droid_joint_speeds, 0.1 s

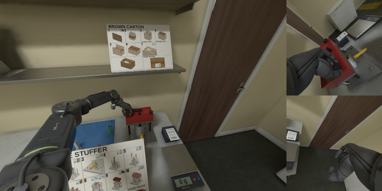R joints 128 68 -108 118 82 -75 51, 492 -271 509, 0 0 -100, 100 0 0, 17, tips 14 19 90, 14 60 91, 5 37 63, -9 34 55, -18 33 50. L joints 75 61 -89 57 124 -57 -66, 570 440 255, -2 2 -100, -67 74 3, 21, tips 17 -23 104, 20 -56 105, 5 -57 105, -8 -34 50, -18 -33 45. Torso joints 891. Base. Head 30 31. Camera 130 43 784, 74 43 -52, 50 -87 0

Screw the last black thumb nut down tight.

[0.00, 0.03, 0.00, 0.04, -0.01, 0.00, 0.01, 0.80, 0.000, 0.000, 0.000, 0.000, 0.000, 0.000, 0.000, 0.000, 0.000, 0.000, 0.000, 0.000, 0.000, 0.000, 0.000, 0.03, 0.53, -0.21, 1.07, -0.27, 1.07, 1.41, 0.73, 0.003, 0.022, 0.005, 0.001, -0.019, 0.002, 0.000, -0.016, 0.001, 0.000, 0.000, 0.000, -0.002, 0.000, 0.010, 0.007, 0.000, 0.000, 0.00, 0.00, 0.00]
